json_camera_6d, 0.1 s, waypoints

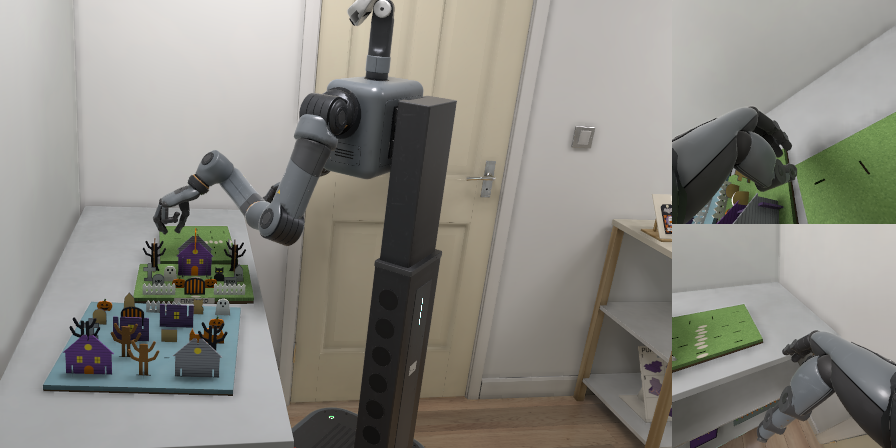R -200 -43 2242, -26 94 -21, -86 -13 49, 96, tips 17 -13 122, 29 106 123, 6 107 125, -18 107 121. L -469 11 1913, -15 95 28, 92 4 39, 21, tips 17 -28 123, 25 -66 125, 6 -65 125, -13 -40 67. Base. Camera 764, 9 -94 -32
{"right": {"position": [-0.200, -0.043, 2.242], "rotation": [-0.430, -0.307, -0.849, -0.864, -0.134, 0.486], "gripper": 0.096, "thumb": [0.017, -0.013, 0.122], "index": [0.029, 0.106, 0.123], "middle": [0.006, 0.107, 0.125], "ring": [-0.018, 0.107, 0.121]}, "left": {"position": [-0.469, 0.011, 1.913], "rotation": [-0.363, -0.314, 0.877, 0.919, 0.035, 0.393], "gripper": 0.021, "thumb": [0.017, -0.028, 0.123], "index": [0.025, -0.066, 0.125], "middle": [0.006, -0.065, 0.125], "ring": [-0.013, -0.040, 0.067]}, "base": [0.000, 0.000, 0.000]}

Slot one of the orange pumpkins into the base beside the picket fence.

{"right": {"position": [-0.200, -0.043, 2.241], "rotation": [-0.431, -0.300, -0.851, -0.864, -0.134, 0.485], "gripper": 0.096, "thumb": [0.017, -0.013, 0.122], "index": [0.029, 0.106, 0.124], "middle": [0.006, 0.107, 0.125], "ring": [-0.018, 0.107, 0.121]}, "left": {"position": [-0.517, 0.018, 1.884], "rotation": [-0.458, -0.316, 0.831, 0.875, 0.003, 0.484], "gripper": 0.021, "thumb": [0.017, -0.028, 0.123], "index": [0.025, -0.065, 0.125], "middle": [0.006, -0.065, 0.125], "ring": [-0.013, -0.041, 0.066]}, "base": [0.000, 0.000, -0.001]}
